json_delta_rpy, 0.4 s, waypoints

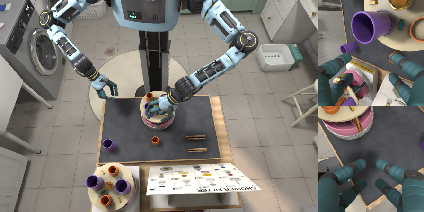R 403 -138 167, 19 49 -85, 93 -36 0, 14, tips 19 -15 131, 19 15 131, -19 15 131, -19 -15 131. L 503 111 217, 22 -52 -82, -16 81 -56, 60, tips 19 38 131, 19 -38 131, -19 -37 131, -19 38 131. Base. Camera 886 197 1034, -47 -8 -88, -15 99 -1

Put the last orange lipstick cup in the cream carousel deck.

{"right": {"position": {"x": 0.1, "y": 0.1, "z": -0.3}, "thumb": {"thumb_x": 0.0, "thumb_y": -0.2, "thumb_z": 0.0}, "index": {"index_x": 0.0, "index_y": -0.3, "index_z": 0.0}, "middle": {"middle_x": 0.0, "middle_y": 0.6, "middle_z": 0.0}, "ring": {"ring_x": 0.0, "ring_y": -0.8, "ring_z": 0.0}}, "left": {"position": {"x": 31.6, "y": 20.6, "z": -35.6}, "rotation": {"roll": 3.8, "pitch": 25.9, "yaw": 38.9}, "thumb": {"thumb_x": 0.0, "thumb_y": -0.2, "thumb_z": 0.0}, "index": {"index_x": 0.0, "index_y": -0.2, "index_z": 0.5}, "middle": {"middle_x": 0.0, "middle_y": -0.3, "middle_z": 0.0}, "ring": {"ring_x": 0.0, "ring_y": -0.6, "ring_z": 0.2}}, "base": {"forward": -0.1, "left": 0.0, "turn_left": 0.0}}
